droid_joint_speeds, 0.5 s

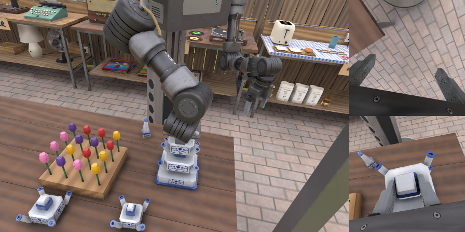R joints 80 35 -118 64 -71 49 157, 452 -312 206, -52 48 -71, 68 74 1, 40. L joints 10 -4 -20 104 0 -114 20, 440 125 154, 0 0 -100, 0 100 0, 110. Torso joints 865. Camera 882 -688 691, -64 50 -59, 57 82 7

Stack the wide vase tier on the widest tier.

[-0.05, -0.04, -0.02, -0.08, 0.02, 0.02, -0.04, 0.73, 0.00, 0.00, 0.00, 0.00, 0.00, 0.00, 0.00, 0.00, 0.000]
